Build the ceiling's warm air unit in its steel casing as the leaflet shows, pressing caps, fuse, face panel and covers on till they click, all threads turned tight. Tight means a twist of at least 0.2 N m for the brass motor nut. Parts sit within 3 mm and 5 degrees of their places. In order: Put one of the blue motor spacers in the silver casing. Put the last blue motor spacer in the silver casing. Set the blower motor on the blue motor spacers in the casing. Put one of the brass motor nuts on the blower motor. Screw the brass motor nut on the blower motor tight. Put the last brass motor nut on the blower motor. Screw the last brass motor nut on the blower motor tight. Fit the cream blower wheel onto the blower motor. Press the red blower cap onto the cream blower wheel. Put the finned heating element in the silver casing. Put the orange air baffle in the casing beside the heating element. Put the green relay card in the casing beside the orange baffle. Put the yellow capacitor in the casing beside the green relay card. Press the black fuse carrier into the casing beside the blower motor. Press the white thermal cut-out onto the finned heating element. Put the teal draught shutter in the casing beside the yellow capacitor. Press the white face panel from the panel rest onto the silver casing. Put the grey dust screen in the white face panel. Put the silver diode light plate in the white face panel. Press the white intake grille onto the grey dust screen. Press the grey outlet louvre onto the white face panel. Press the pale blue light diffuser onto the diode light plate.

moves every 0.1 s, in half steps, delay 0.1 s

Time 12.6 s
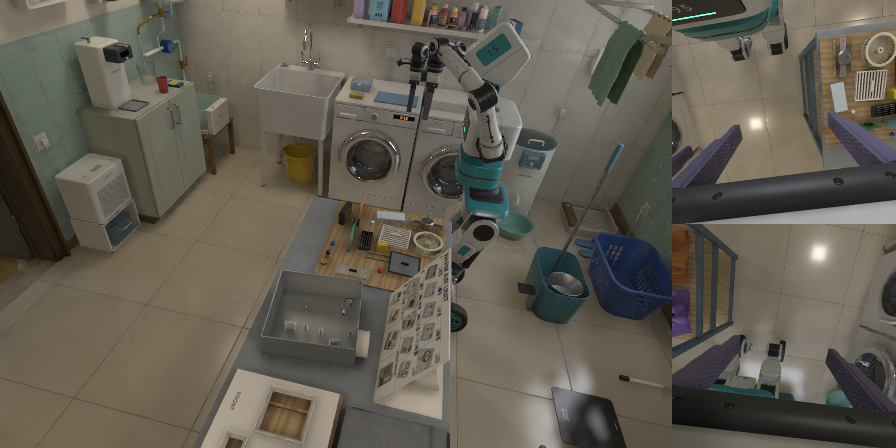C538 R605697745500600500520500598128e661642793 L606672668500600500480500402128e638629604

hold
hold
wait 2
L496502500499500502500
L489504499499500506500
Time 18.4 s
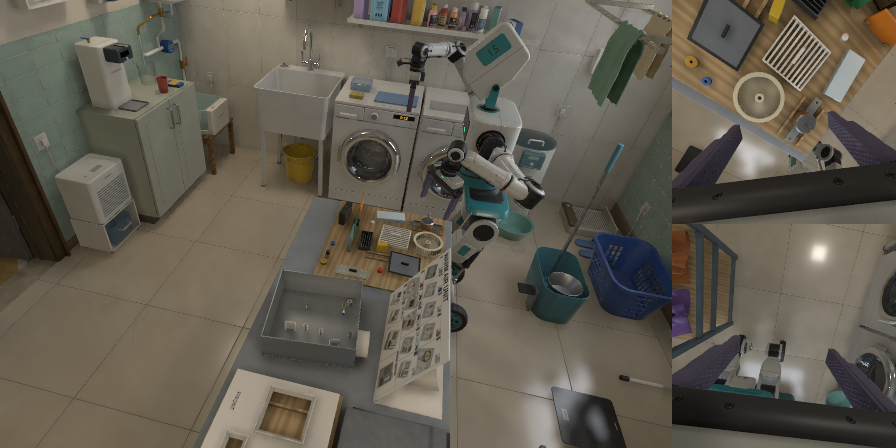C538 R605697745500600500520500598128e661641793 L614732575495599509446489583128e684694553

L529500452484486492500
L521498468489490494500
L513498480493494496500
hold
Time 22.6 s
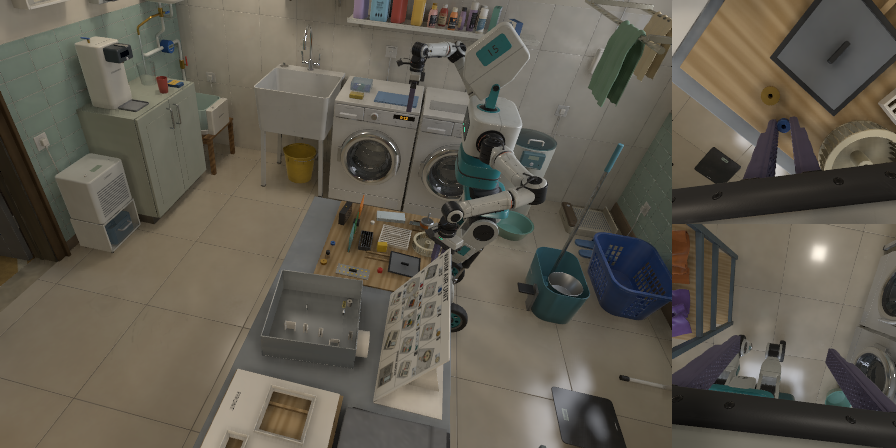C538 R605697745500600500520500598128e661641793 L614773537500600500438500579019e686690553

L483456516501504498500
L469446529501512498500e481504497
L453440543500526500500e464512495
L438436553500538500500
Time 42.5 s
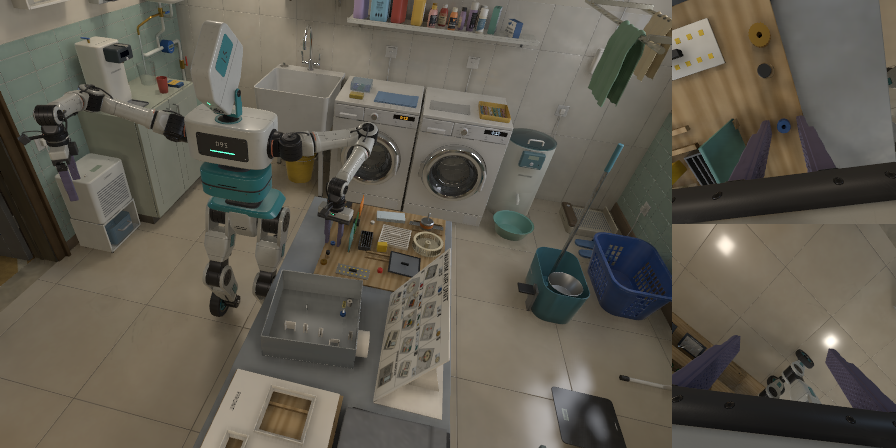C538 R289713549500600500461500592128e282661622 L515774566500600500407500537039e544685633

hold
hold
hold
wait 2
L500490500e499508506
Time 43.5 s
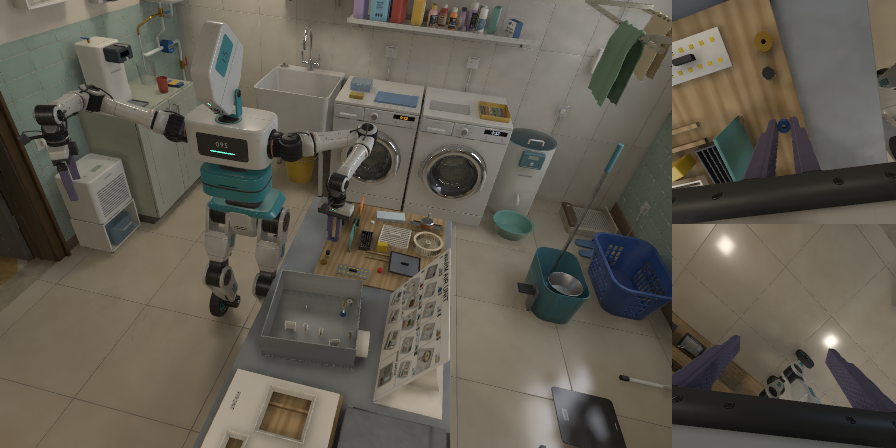C538 R289713549500600500461500592128e282661622 L515766565500600500407500537019e543686634

L483446433501496498500
L480454413501494498500
L477466402500494500500
L474476398500490500500
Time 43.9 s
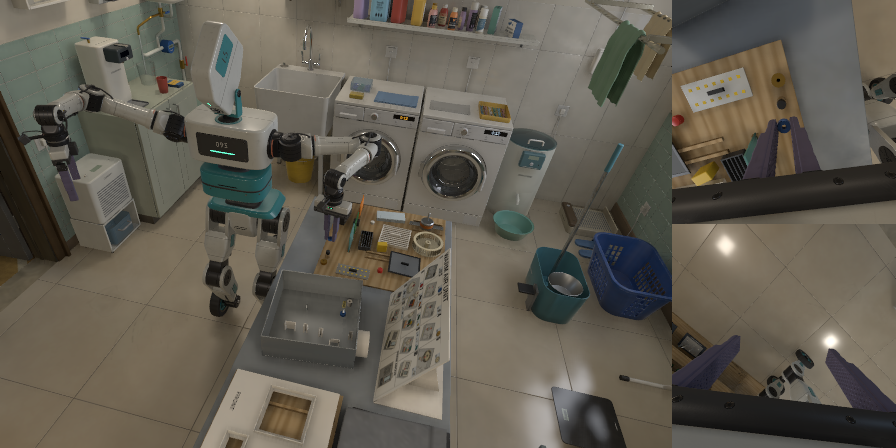C538 R289713549499600500461500592128e282661622 L511755549500600501406500535019e546688618

L475480397498488499500
L473482396498488499500
L473482396498488499500
Re499500502 L473482396498486499500e465508403
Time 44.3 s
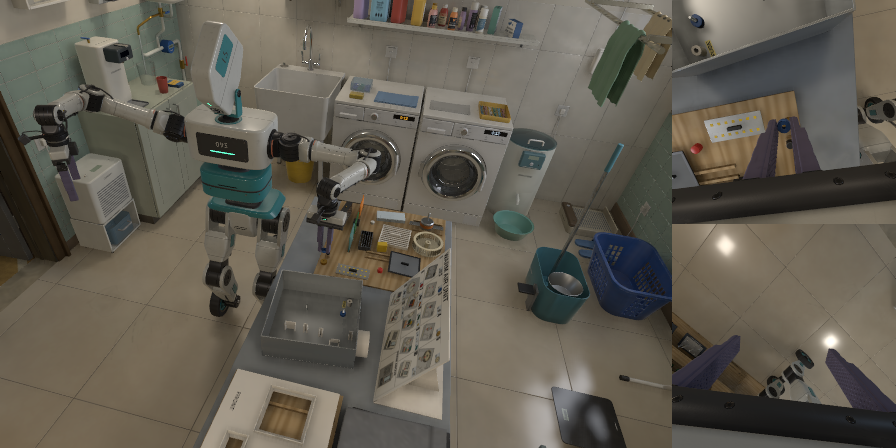C538 R289713549499600500461500592128e282661622 L505750524500600502403499525019e542693587

L475484397496486498500
L476484395496488498500
L474488394498490499500
L475498397498492499500
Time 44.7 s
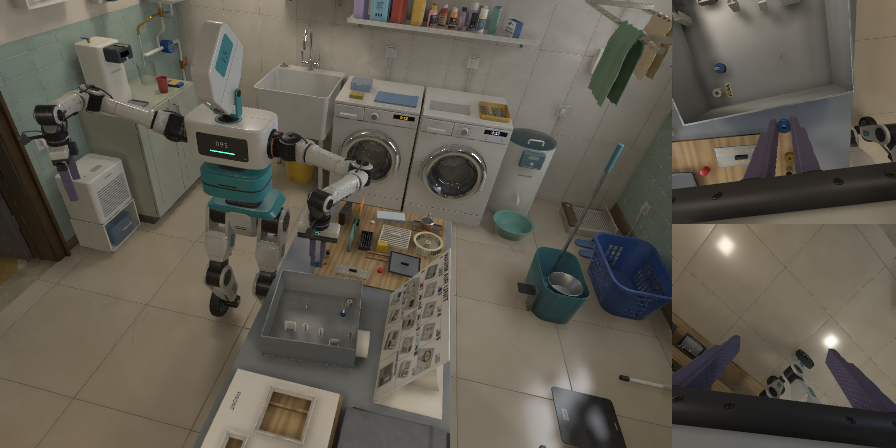C538 R289713549499600500461500592128e282661622 L499747504500600502401499516019e535694571

L478510403496494498500
L484526419496496498500
L487542439
L494558461
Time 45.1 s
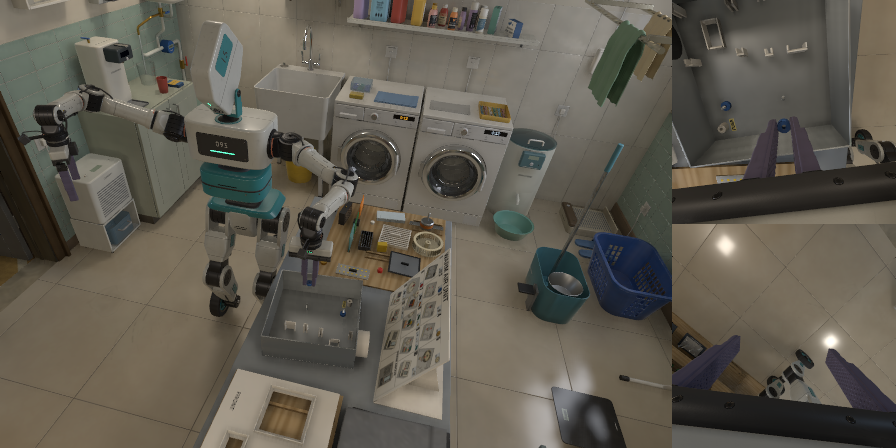C538 R289713549499600500461500592128e282661622 L494752483500600502401499512019e518695552

L500568482
L503564495
L503548499
L500528500
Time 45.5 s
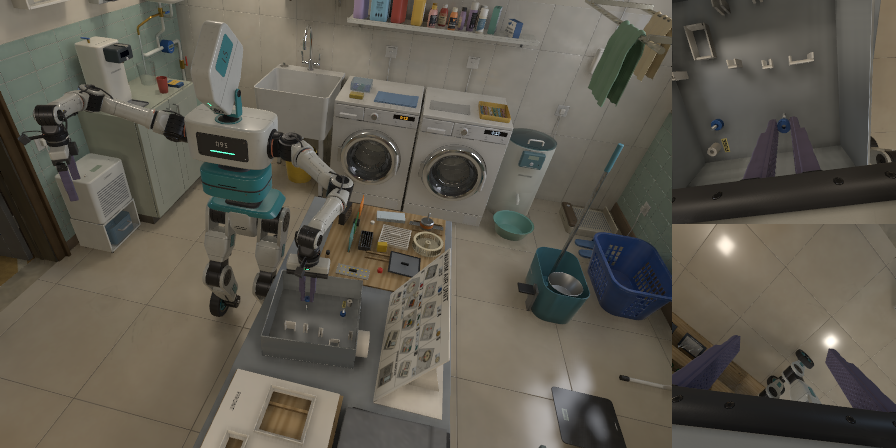C538 R289713549499600500461500592128e282661622 L494764481500600501401500512019e517699552

L500512500
hold
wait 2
L500502500
L500506500
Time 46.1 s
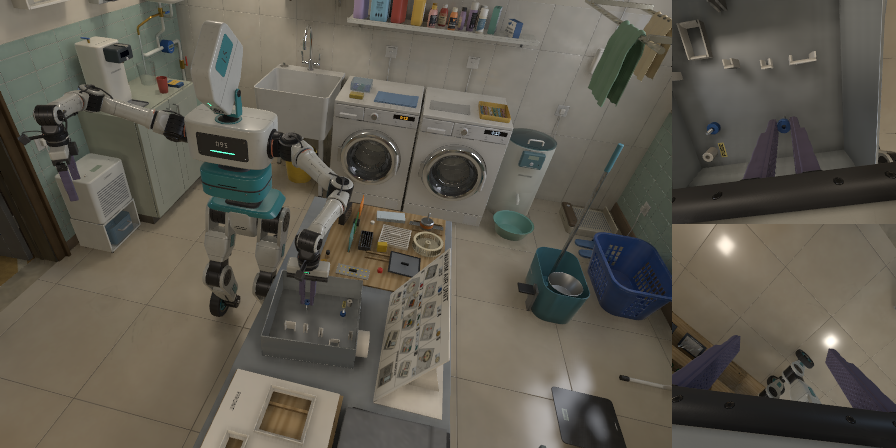C538 R289713549500600500461500592128e282661622 L494767481500600501401500512019e517701552

L500510500
L500512500497500501500
L500510500
L500510500
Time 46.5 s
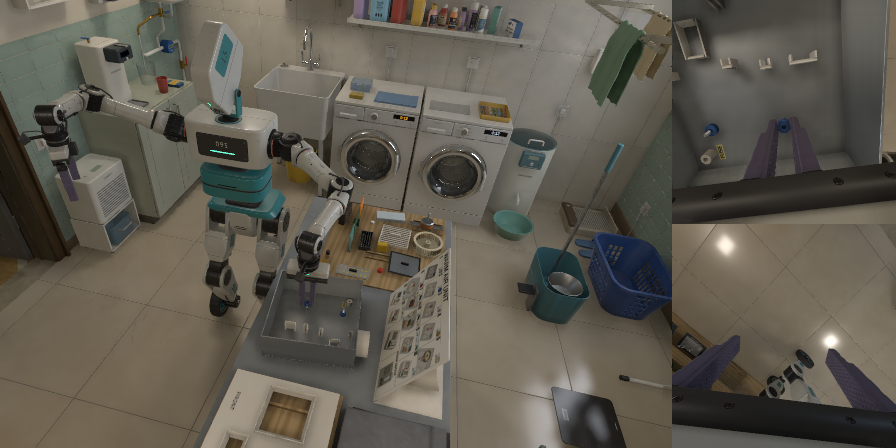C538 R289713549500600500461500592128e282661622 L494769481500600500401500512019e518702553

L500512500
L500512500
L500512500
L500512500
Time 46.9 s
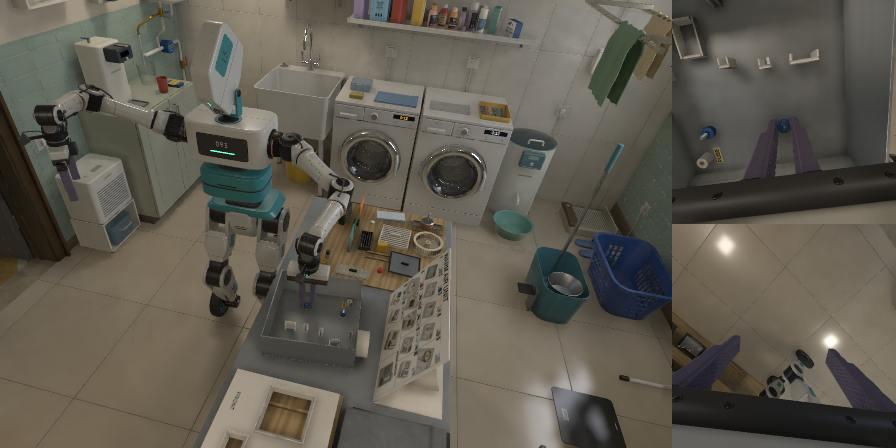C538 R289713549500600500461500592128e282661622 L494771481500600500401500512019e517703553

L500512500
L500510500
L500510500
L500510500
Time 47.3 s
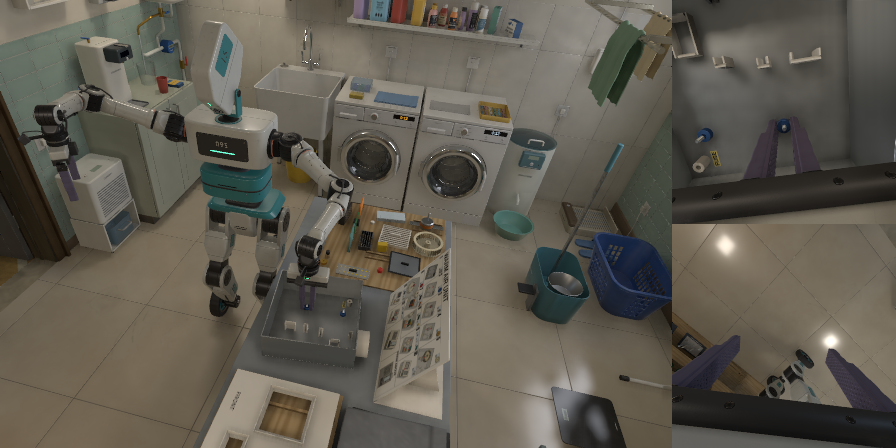C538 R289713549500600500461500592128e282661622 L494773481500600500401500512019e517703553

L500512500
hold
L500502500
hold
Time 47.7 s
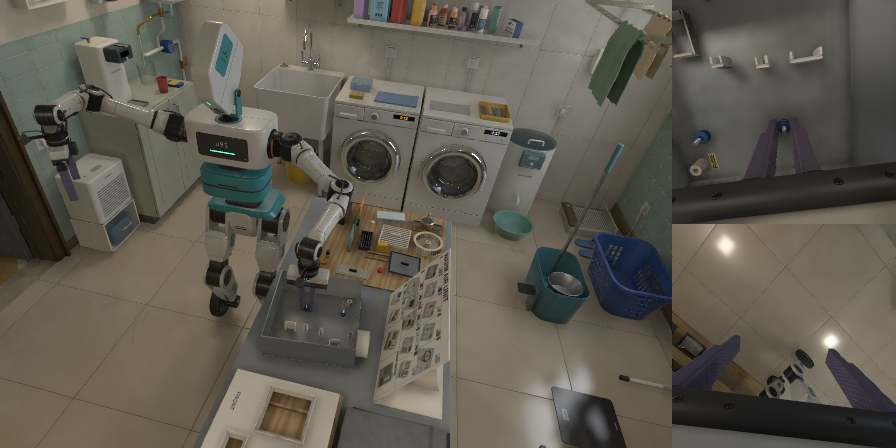C538 R289713549500600500461500592128e282661622 L494775481500600500401500512019e517704553

hold
L500502500500500500540
L500502500500500500540
L500502500500500500540
L500502500500500500540
L500502500500500500540
L500500500500500500534
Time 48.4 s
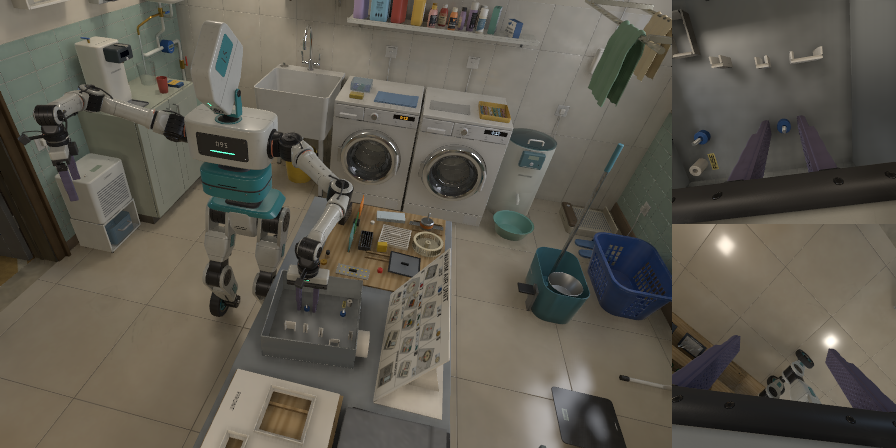C538 R289713549500600500461500592128e282661622 L494775481500600500401500512051e517704553

hold
hold
hold
hold
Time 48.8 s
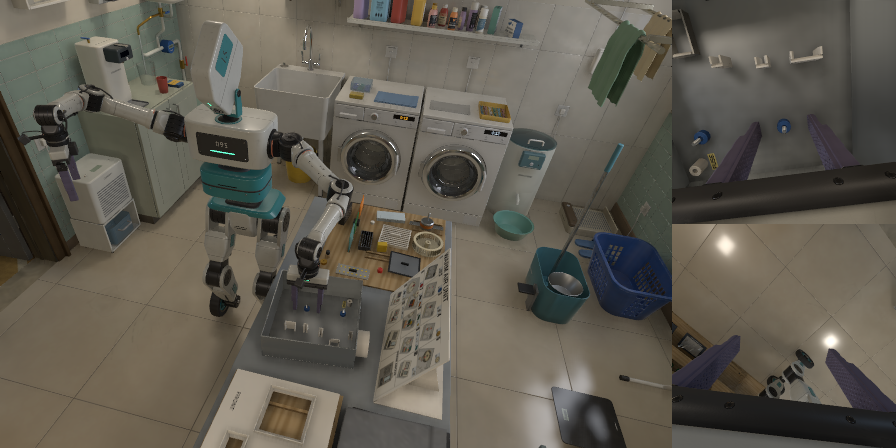C538 R289713549500600500461500592128e282661622 L494775481500600500401500512074e517704553

hold
L500486500
L500466500503500499500
L500442500
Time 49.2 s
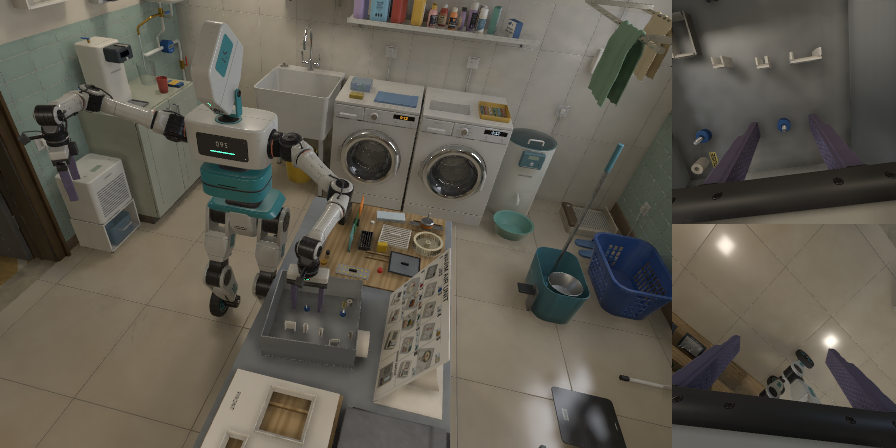C538 R289713549500600500461500592128e282661622 L494773481500600500401500512074e517704553

L500420500
L514412512500498500500e516458508
L528416528e529464522
L547434547500496500500
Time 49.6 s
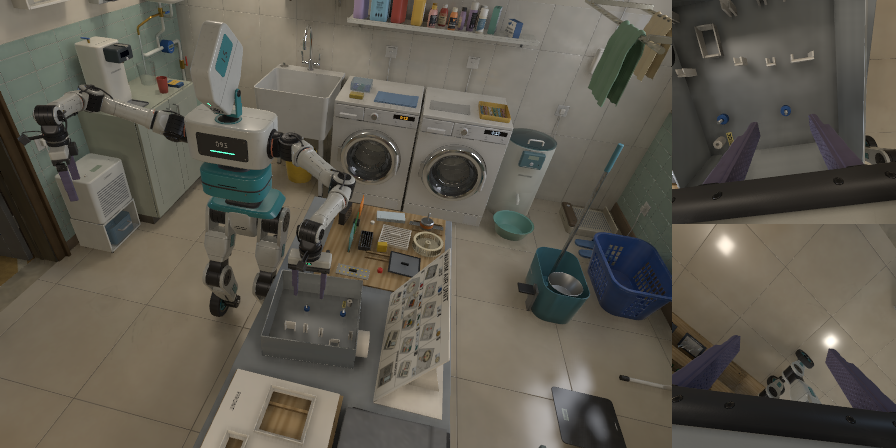C538 R289713549500600500461500592128e282661622 L497754484500600500401500512074e520695554

L564454563502492501500
L575474573502488501500
L576488578502484501500
L576498578502480501500
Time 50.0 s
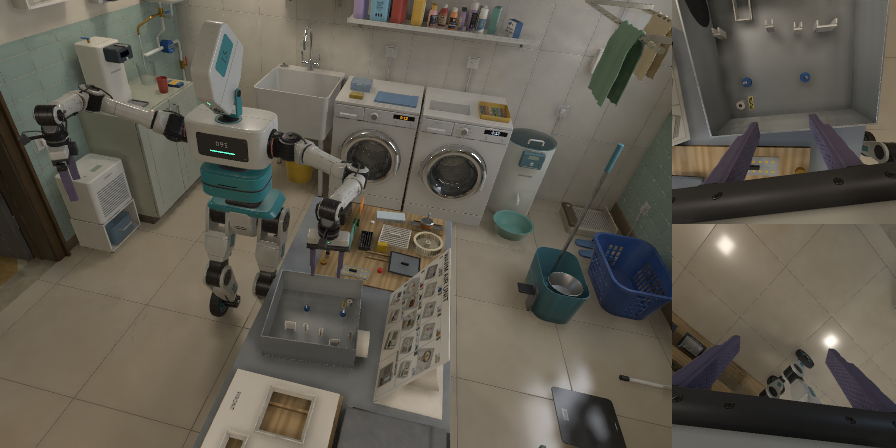C538 R289713549500600500461500592128e282661622 L510747497500600500400500505074e530694565

L577500577502476501500
L577500577503472499500
L576500578503468499500
L578502579500466500500
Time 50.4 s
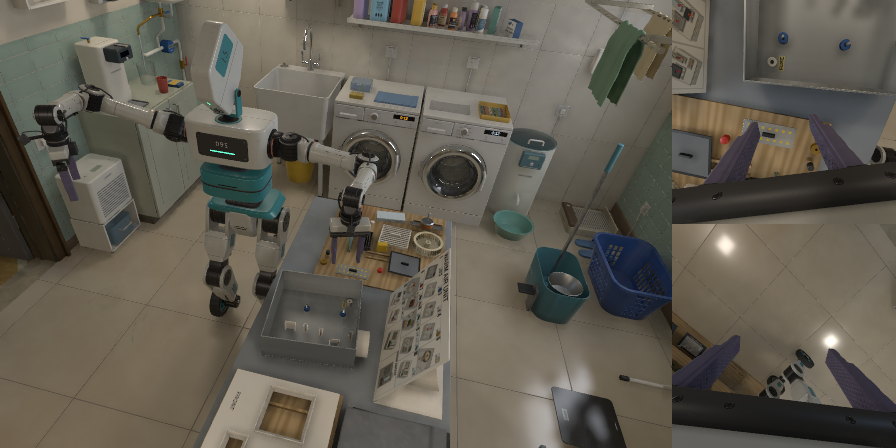C538 R289713549500600500461500592128e282661622 L527747514500600500401500485074e541693584

L579502577500466500500
L577500577502464501500
L577500577503462499500e510498575
L577500577501460498500
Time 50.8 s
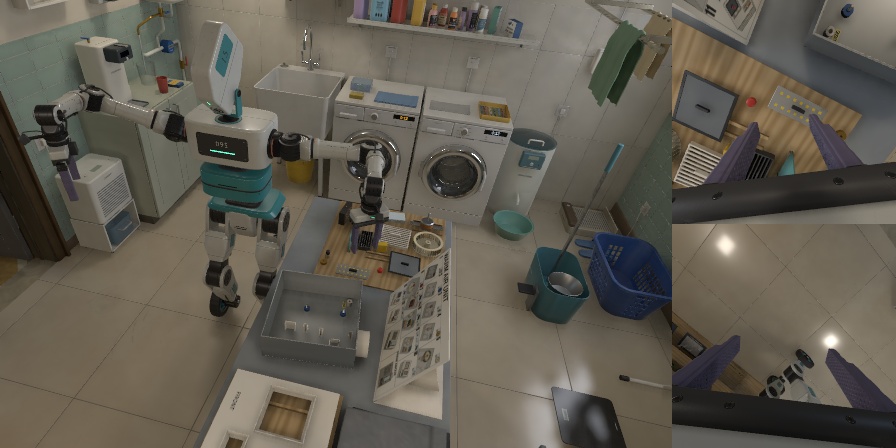C538 R289713549500600500461500592128e282661622 L547747533500600500410500455074e546690607

L577500577500460500500
L578500579502460501500
L578502579501460498500e494496563
L577502577501462498500e493502557
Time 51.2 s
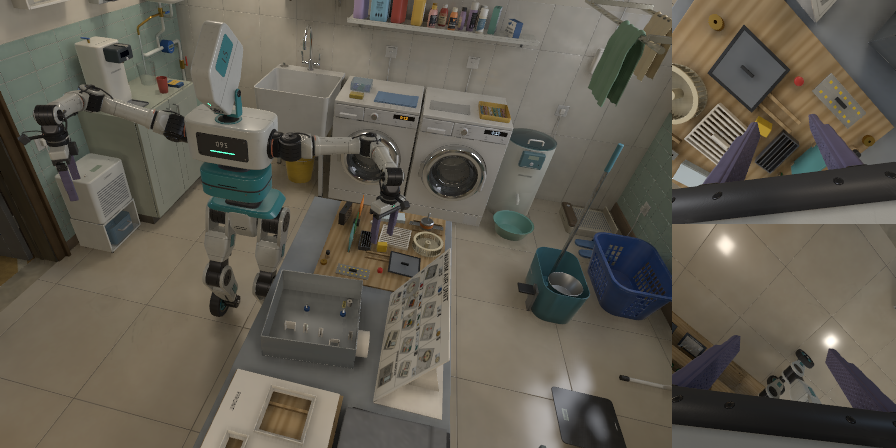C538 R289713549500600500461500592128e282661622 L564747551500600500428500430074e546689623

L577500577501462498500
L577500577501464498500
L579500577501466498500
L579500577500468500500e492500528
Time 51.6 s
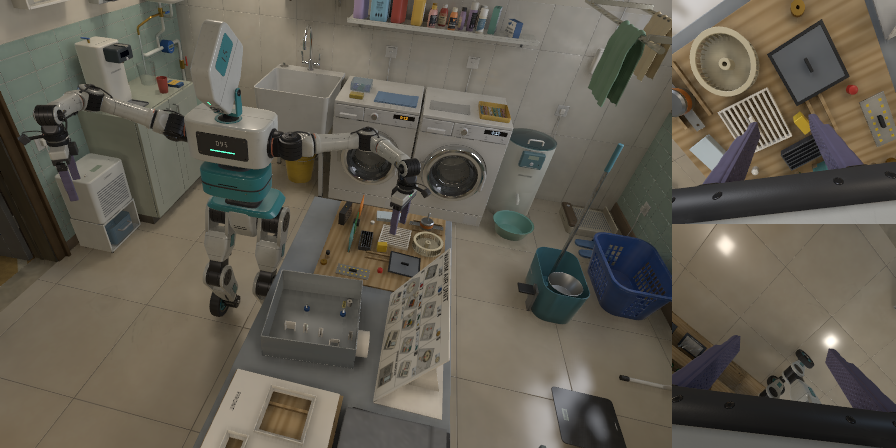C538 R289713549500600500461500592128e282661622 L581747567500600500450500413074e544688632

L579502577500470500500e494502520
L577500577501472498500e495498513
L576500578501476498500e501496503
L577502577501482498500e504498493
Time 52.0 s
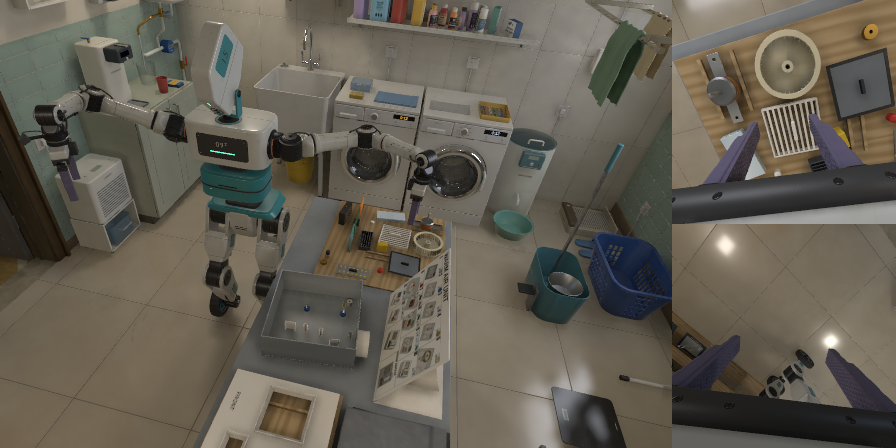C538 R289713549500600500461500592128e282661622 L596747583499600500468500405074e543688635

L577504577501486498500e507498481
L570508568501490498500
L561510557502494496500
L541516537
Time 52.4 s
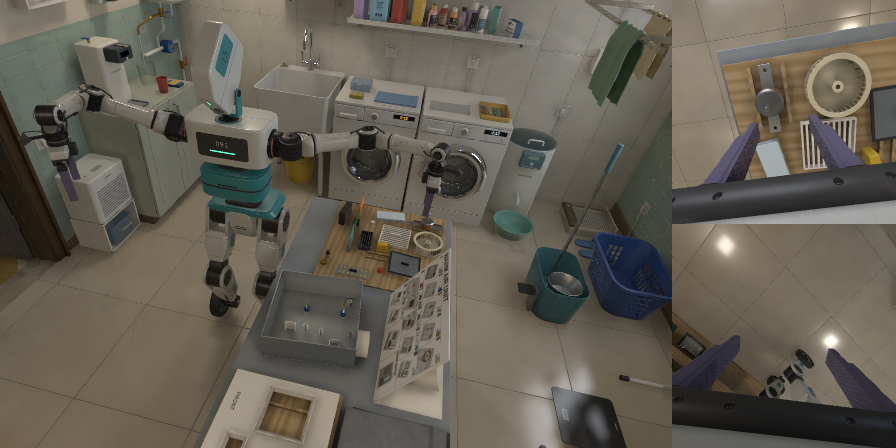C538 R289713549500600500461500592128e282661622 L612749599499600500478500403074e544688631

L522524518
L511520506
L504508500
hold
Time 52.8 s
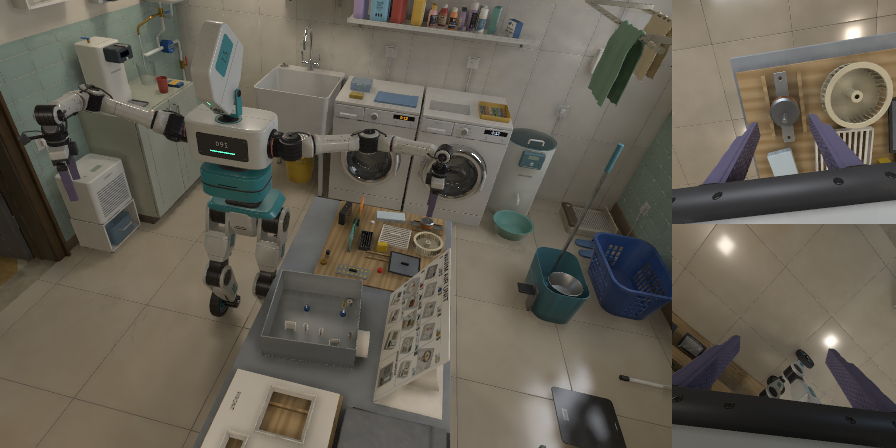C538 R289713549500600500461500592128e282661622 L616753603500600501478501402074e545689627

hold
L500514500
L501530498499500502500
L502544496
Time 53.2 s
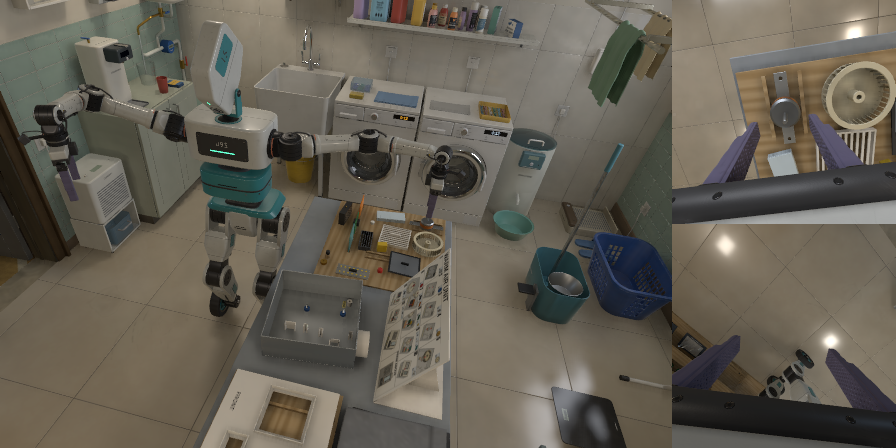C538 R289713549500600500461500592128e282661622 L616755603500600501478501402074e545690628

L502552496
L501552498
L501550498
L500540500
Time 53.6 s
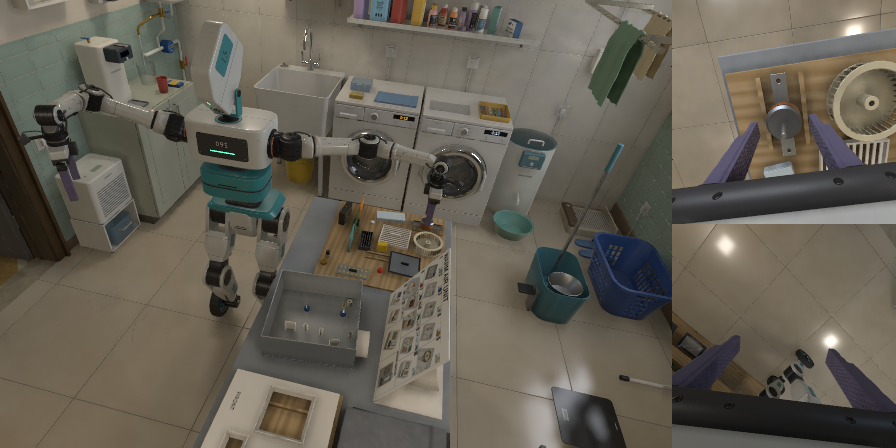C538 R289713549500600500461500592128e282661622 L616767602499600500478500402074e546696626

L500528500
L500514500
hold
hold
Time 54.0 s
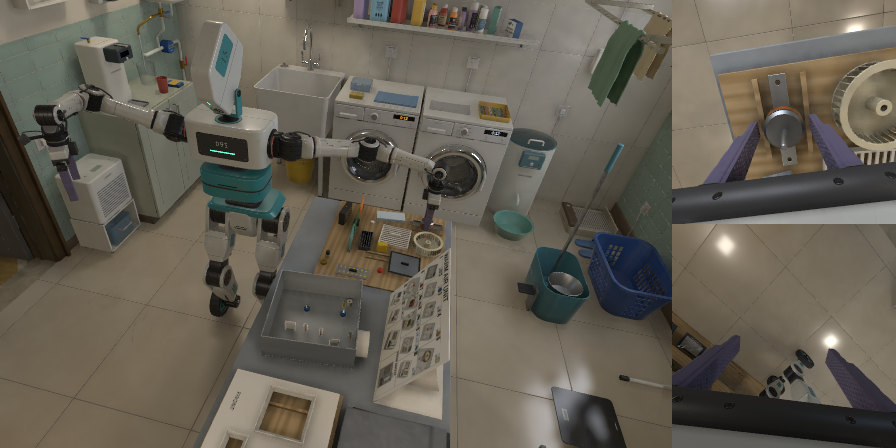C538 R289713549500600500461500592128e282661622 L616771602500600500478500402074e545697625

L500500500500500500460
L500500500500500500460
L500500500500500500460
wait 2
L500500500500500500460
L500500500500500500490
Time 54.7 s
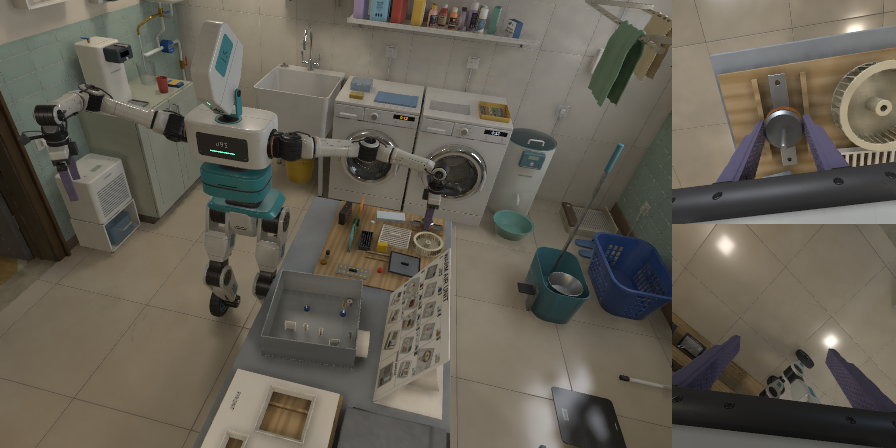C538 R289713549500600500461500592128e282661622 L616771602500600500478500402056e546697625

L500500500500500500490
L500496500500500500490
L500480500
L498460499e497488510
L489438490e495480518
L478422477e496474525
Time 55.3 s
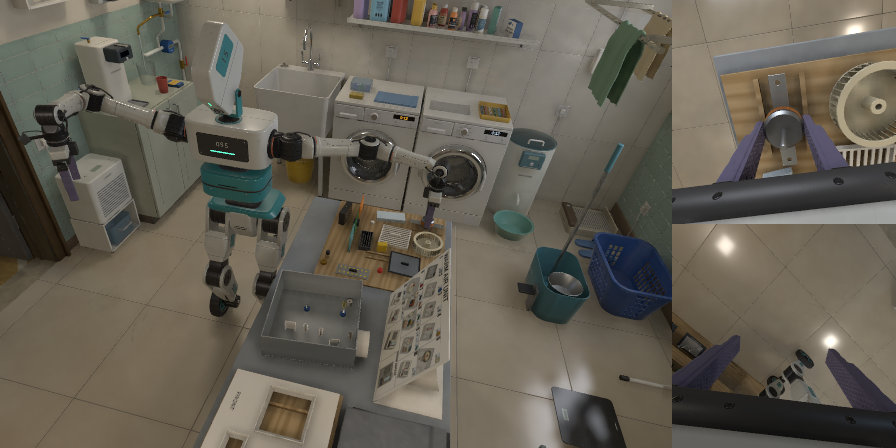C538 R289713549499600500461500592128e282661622 L616767602500600500478500402056e545696626

Re499494502 L462428455e494472529
L445446437
L435464425500500500500
L430476423
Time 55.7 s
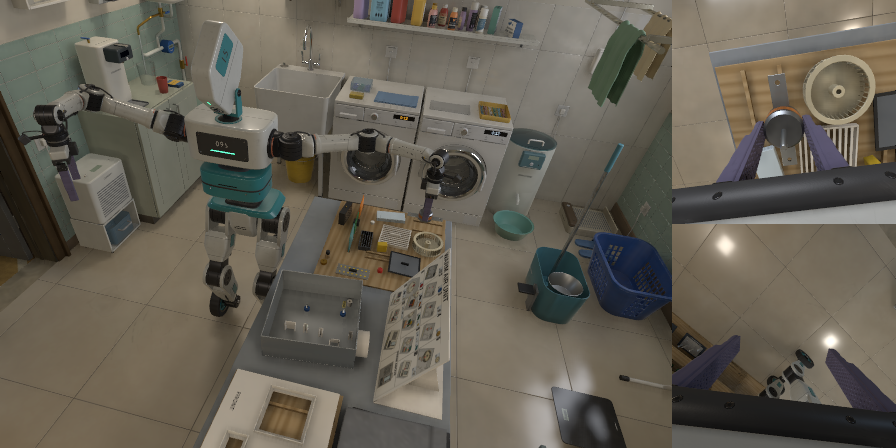C538 R289713549499600500461500592128e282661622 L609753593500600501478501402056e544690632

L427484419499498502500
L428490417e501506489
L428492417499498502500e507512479
L428490417499498502500
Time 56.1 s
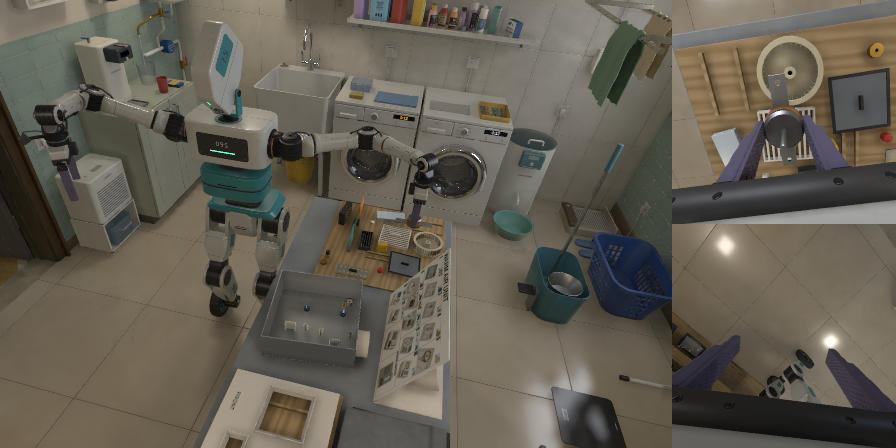C538 R289713549499600500461500592128e282661622 L593749575501600501479501402056e544689632

L428490417497498501500
L426494421499498502500
L427490419500498500500
L427490419500496500500e506506445
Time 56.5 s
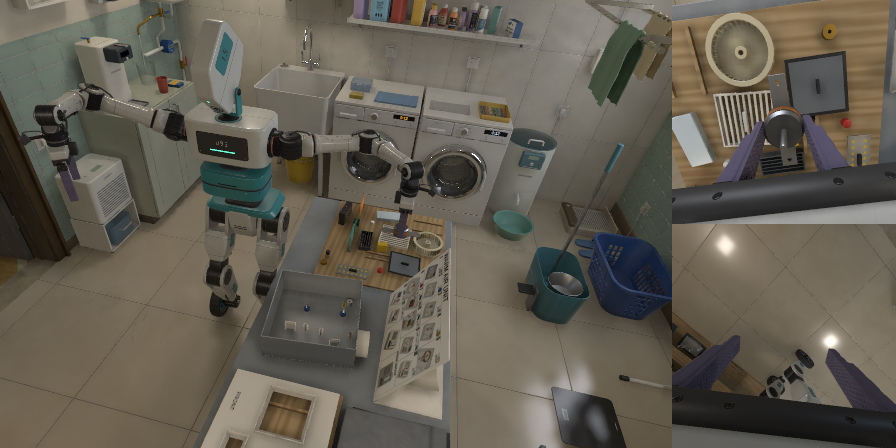C538 R289713549499600500461500592128e282660622 L575748555500600500481500402056e546689622

L428490417
L430490418499498502500
L429490420499498502500
L429490420500498500500
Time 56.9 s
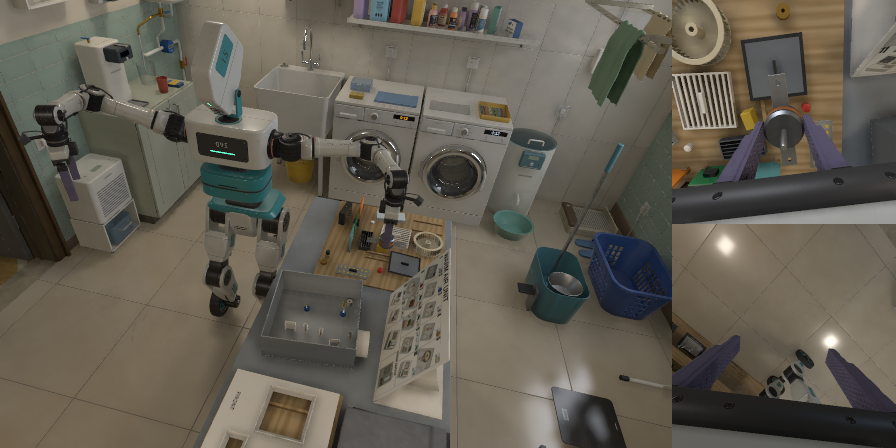C538 R289713549499600500461500592128e282661622 L562746539500600500483500401056e547690612

L429490420498498499500
L428490417498496499500
L429492420
L429490420499498502500
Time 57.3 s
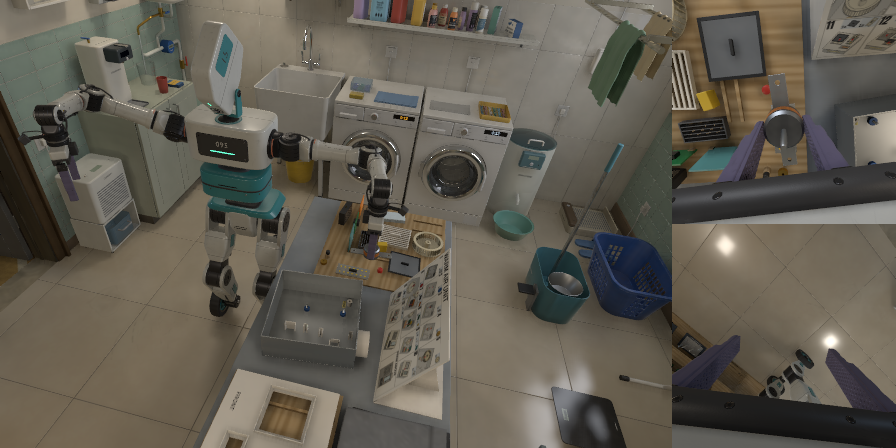C538 R289713549499600500461500592128e282661622 L544745519500600500486500401056e543692590

L429490420
Re500500500 L430490418498498499500e460498416
L428492417
L428494417498498499500
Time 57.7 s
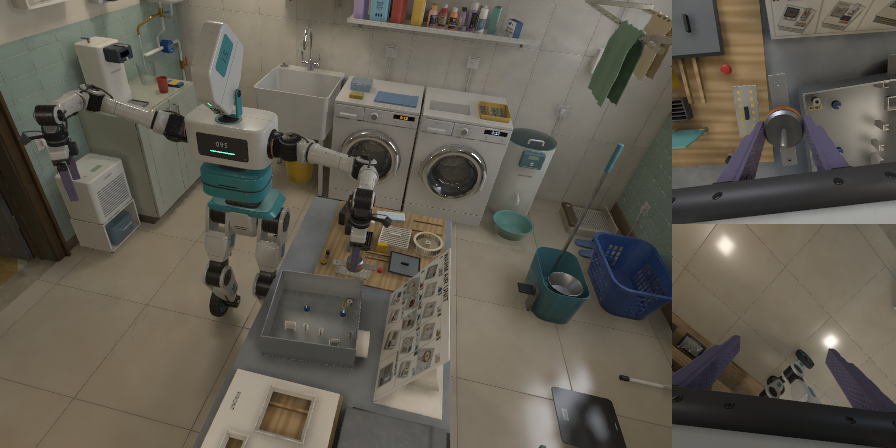C538 R289713549499600500461500592128e282661622 L528744501500600500487500401056e535692572

L429506420
L432518424
L445538437
L459556454
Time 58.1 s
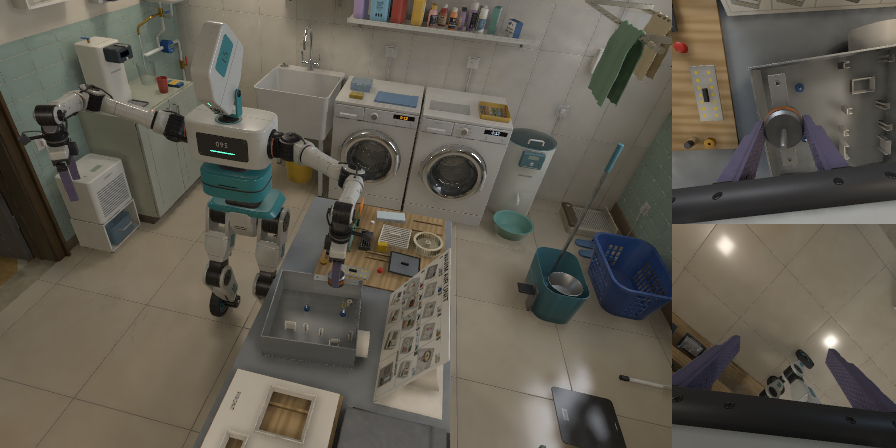C538 R289713549499600500461500592128e282661622 L515745486500600501488501401056e525693559

L478568473
L494570490
L500556500
L501536503
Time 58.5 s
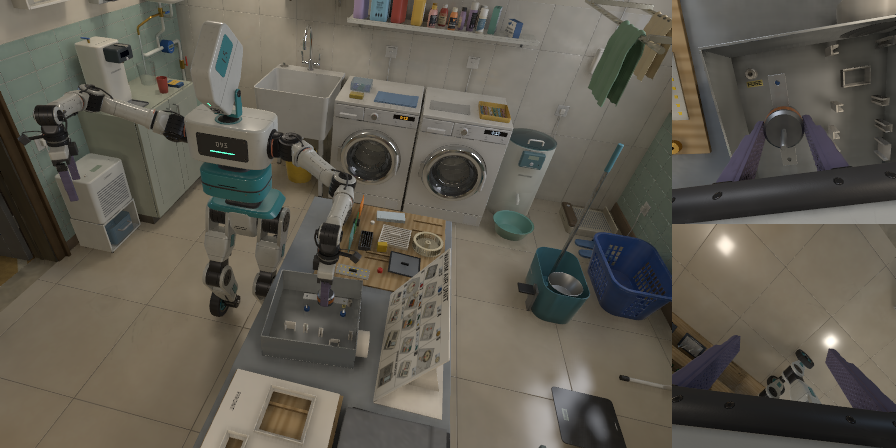C538 R289713549499600500461500592128e282661622 L509760479500600500488500401056e519698553

L501516503
hold
L500496500
hold
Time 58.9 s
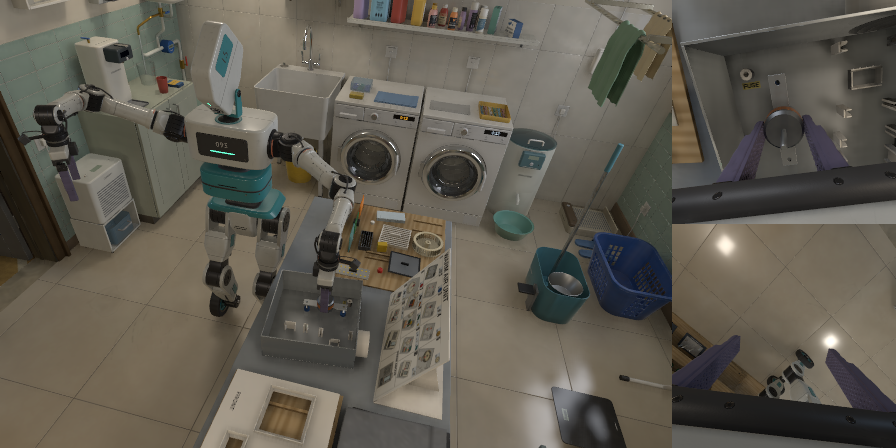C538 R289713549500600500461500592128e282661622 L509765479500600500488500401056e519700554

hold
L500500500
L498506499500498500500
L498508499
L500508500
L502508501
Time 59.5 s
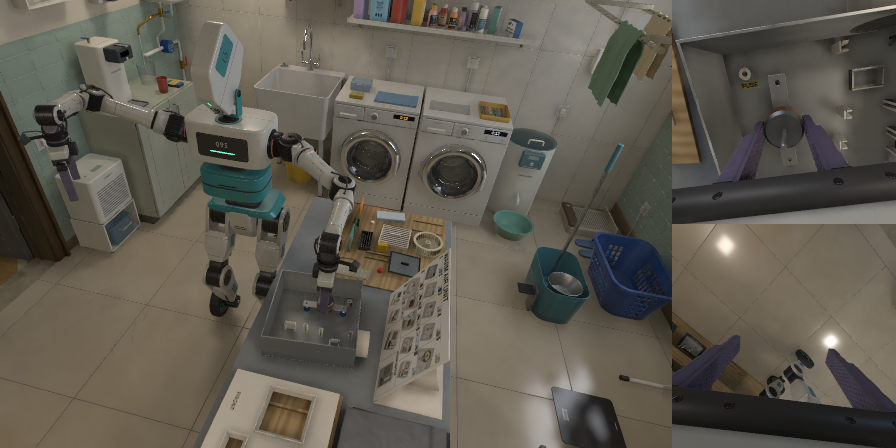C538 R289713549500600500461500592128e282661622 L509767479500600500489500401056e519700553

L500508500
L500508500
L500508500
L500508500
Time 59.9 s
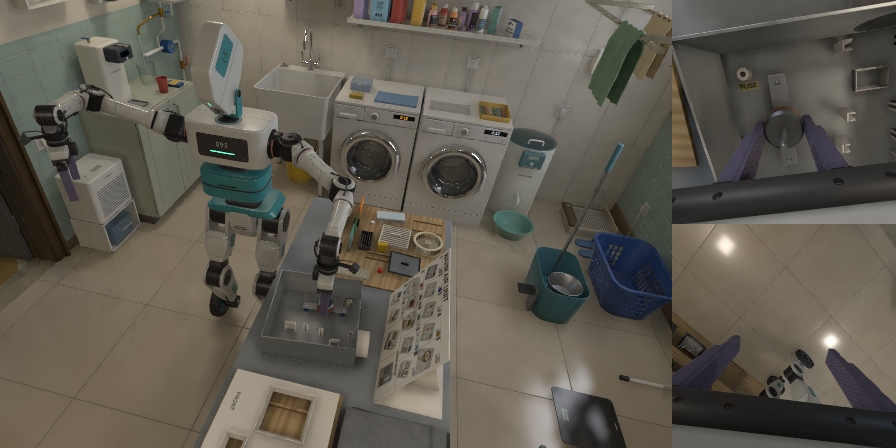C538 R289713549500600500461500592128e282661622 L509770479500600500488500401056e519701553

L500508500
L500508500
hold
hold
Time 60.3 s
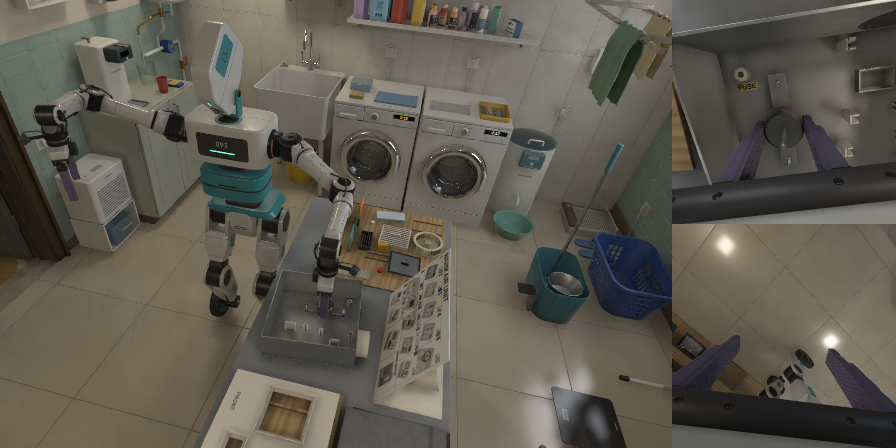C538 R289713549500600500461500592128e282661622 L509772479500600500488500401056e519702553

L500498500
hold
hold
L500500500500500500510
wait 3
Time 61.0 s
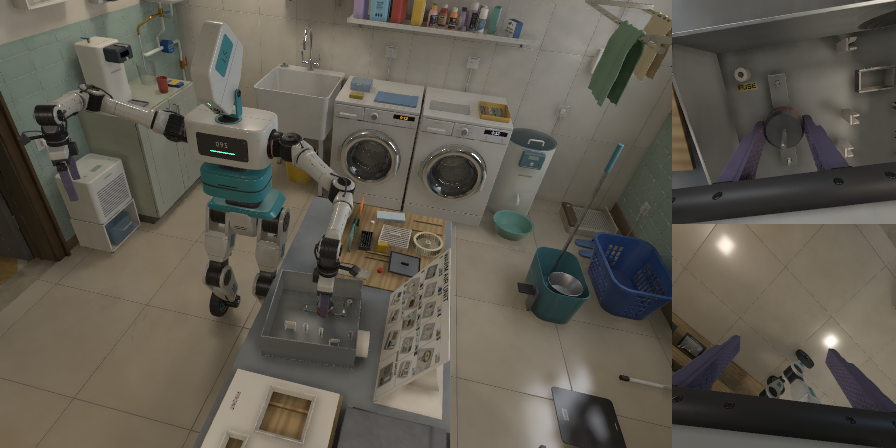C538 R289713549500600500461500592128e282661622 L509772479500600500489500401059e518702553

hold
hold
L500496500
L500478500
L500456500
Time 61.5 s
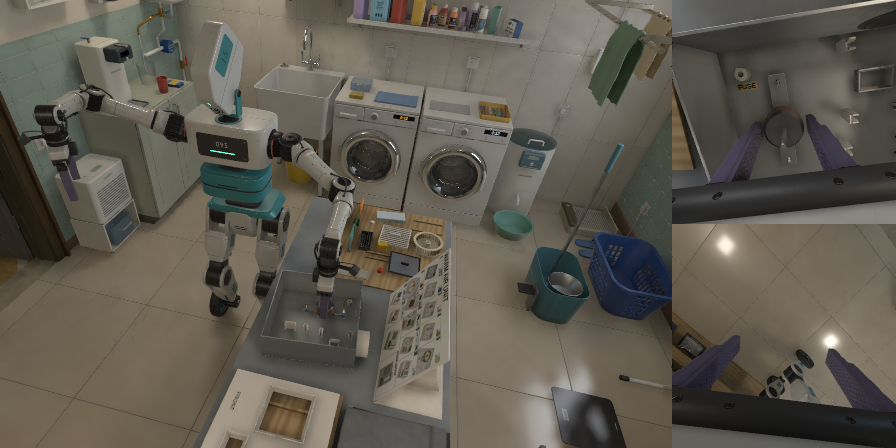C538 R289713549500600500461500592128e282661622 L509771479500600500488500401066e518702553

L502434501
L501424503
L499428506
L498438517501504498500
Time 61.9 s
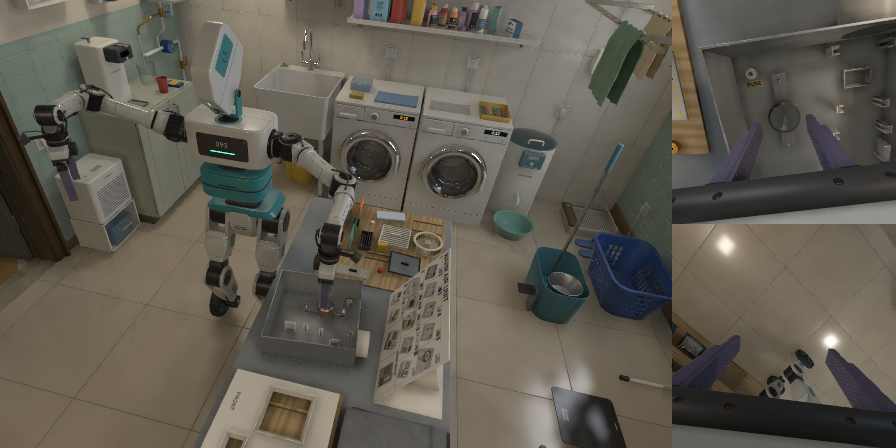C538 R289713549500600500461500592128e282661622 L509756479500600500489500401066e519697553

L498452539501510498500
L497466562500522500500
L499478580502542501500
L497490593502562501500
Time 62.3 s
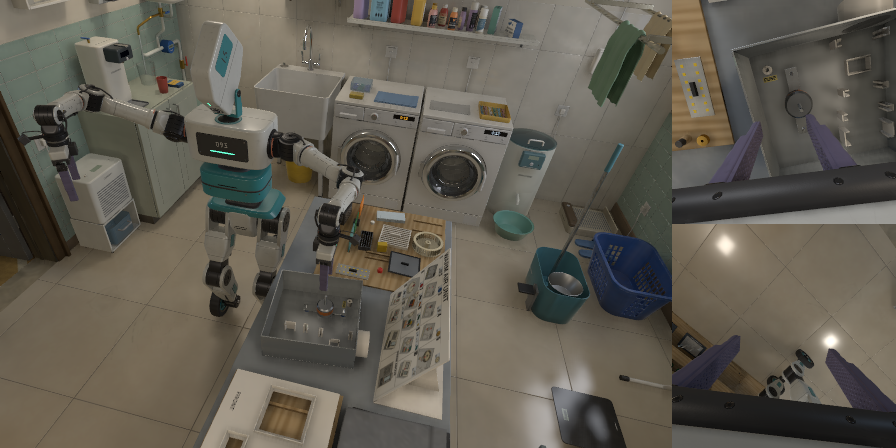C538 R289713549500600500461500592128e282661622 L508746492501600500471500404066e529694563

L497498593502574501500
L496504590504580502500
L495508588504582502500
L497512589504580502500
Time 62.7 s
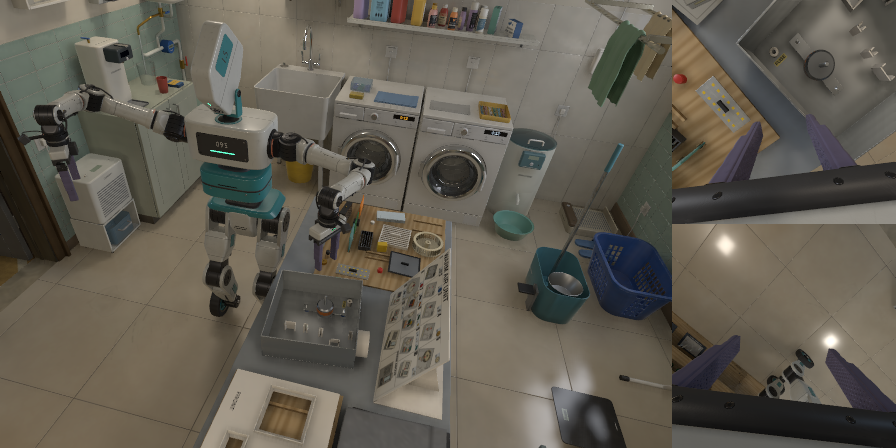C538 R289713549500600500461500592128e282661622 L508746509501600499428500431066e537694575

L496518590502576501500
L496526590502566501500
L497536580504548502500
L496544563504528502500
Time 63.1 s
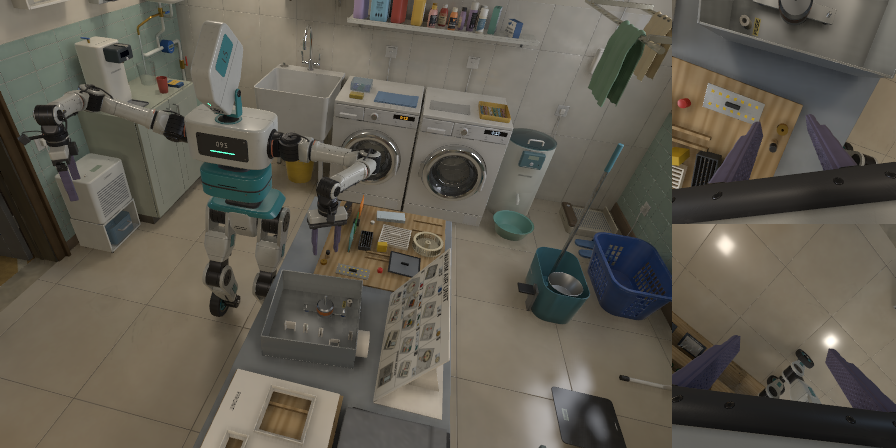C538 R289713549500600500461500592128e282661622 L507751528501600499403501476066e544692591

L497554546502514501500
L499556531
L501548516
L500534504
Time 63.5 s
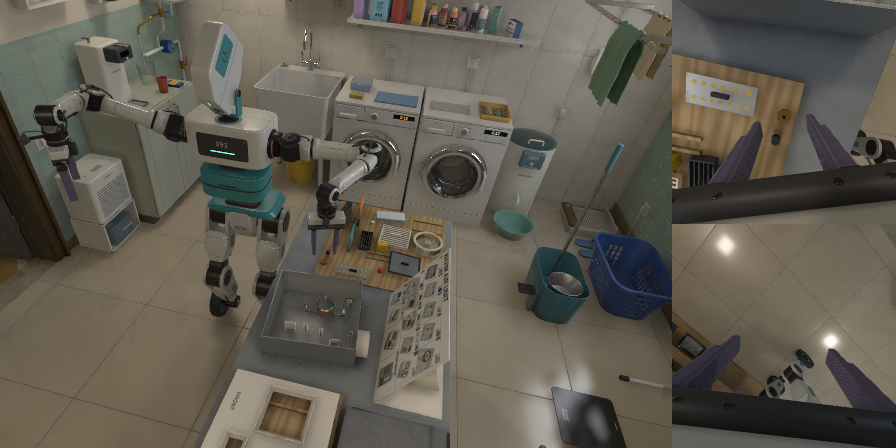C538 R289713549500600500461500592128e282661622 L507762537501600500401501486066e546690601

L500516500
hold
L500500500
hold
L500506500500502500479
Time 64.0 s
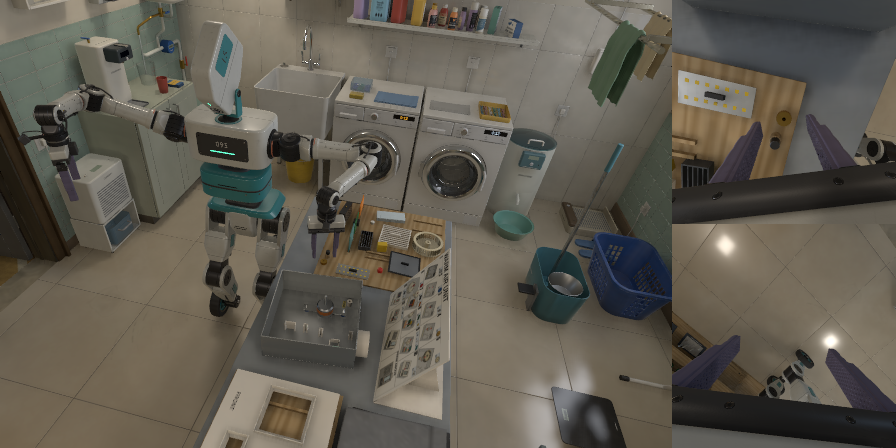C538 R289713549500600500461500592128e282661622 L507765538500600500401501486066e546690601

L500522500
L499536497501500503500
L499540497
L500532500
